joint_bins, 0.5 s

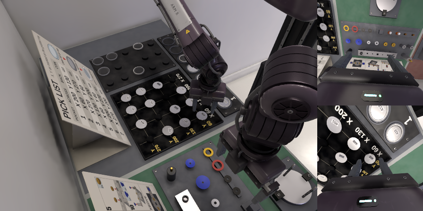R joints 55 14 -104 96 -70 -36 118, 281 -1 52, 0 -1 -100, -78 62 0, 52. L joints 101 62 -117 113 -72 -2 140, 417 288 236, 0 0 -100, 0 100 0, 110. Torso joints 945. Base. Camera 658 396 742, -28 -55 -79, -88 47 -2

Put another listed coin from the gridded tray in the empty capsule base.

127 125 128 123 129 129 126 121 128 128 128 128 128 128 128 255 128 128 128 128
